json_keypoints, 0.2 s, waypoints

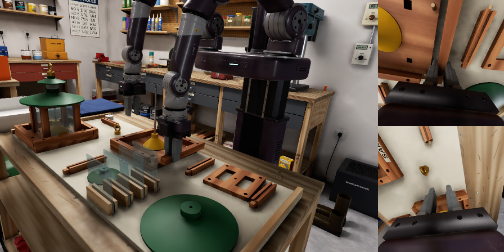R 420 -200 912, 0 0 -100, -100 -9 0, 27. L 431 123 853, 1 0 -100, -24 97 0, 18. Base. Camera 810 690 1175, -58 -75 -31, -80 59 7
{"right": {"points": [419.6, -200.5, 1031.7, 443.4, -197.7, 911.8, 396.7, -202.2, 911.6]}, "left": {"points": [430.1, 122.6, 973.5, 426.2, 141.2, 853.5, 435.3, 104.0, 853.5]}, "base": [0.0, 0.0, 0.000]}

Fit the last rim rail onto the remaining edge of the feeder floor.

{"right": {"points": [419.4, -200.6, 1031.8, 443.3, -197.9, 911.9, 396.5, -202.3, 911.7]}, "left": {"points": [432.7, 119.6, 1003.7, 430.8, 129.3, 883.7, 435.4, 109.8, 883.7]}, "base": [0.1, 0.1, 0.000]}
